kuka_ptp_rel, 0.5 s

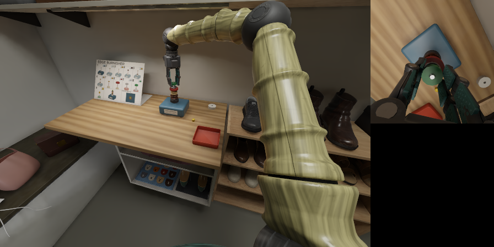R joints 133 26 31 64 -40 -81 -162, 910 -352 207, 0 0 -100, -9 -100 0, 35. Torso joints 439. Head -27 36. Camera 129 -40 503, 72 -36 -59, -45 -89 0

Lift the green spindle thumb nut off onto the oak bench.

PTP_REL {A1 0.23, A2 -3.64, A3 1.29, A4 -3.38, A5 2.05, A6 -3.04, A7 1.08}
GRIP(25.4)
